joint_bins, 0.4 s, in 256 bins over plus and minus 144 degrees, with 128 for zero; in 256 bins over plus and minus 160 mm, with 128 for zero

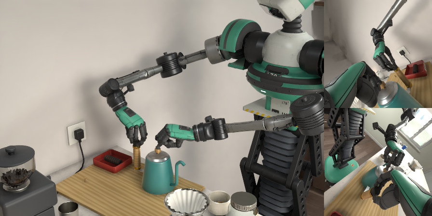R joints 51 55 -50 71 104 -92 -93, 457 -332 161, -1 -2 -100, -20 98 -1, 17, tips 13 31 124, 24 64 125, 6 63 125, -10 40 64, -21 40 58. L joints 75 9 -112 94 -24 -42 109, 440 -220 172, 44 -48 -76, -51 56 -65, 0, tips 21 -44 80, 17 -51 125, 6 -44 75, -10 -40 66, -22 -39 60. Torso joints 459. Base. Camera 1292 697 811, -64 -68 -37, -72 69 -1

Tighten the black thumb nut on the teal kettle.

118 144 128 149 123 160 171 4 129 131 127 127 125 127 128 127 128 128 128 126 129 128 126 128 128 128 128 128 128 128 0 128 128 128 128 128 128 128 128 128 128 128 128 128 128 128 128 128 128 128
